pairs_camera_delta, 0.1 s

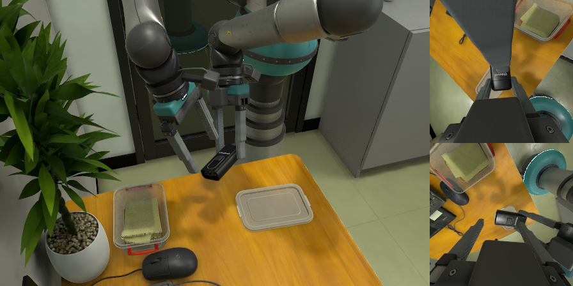R -24 13 735, 35 72 59, 41 -69 59, 80. L 32 17 803, 5 98 19, -77 -9 64, 43. Camera 1440, 0 -74 -67

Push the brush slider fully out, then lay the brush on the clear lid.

R: position x=+9 y=+1 z=+10 rotation rx=+0.4 ry=+5.4 rz=+2.2 | L: position x=+0 y=+0 z=+0 rotation rx=-0.1 ry=-0.1 rz=+0.0 grip=-10
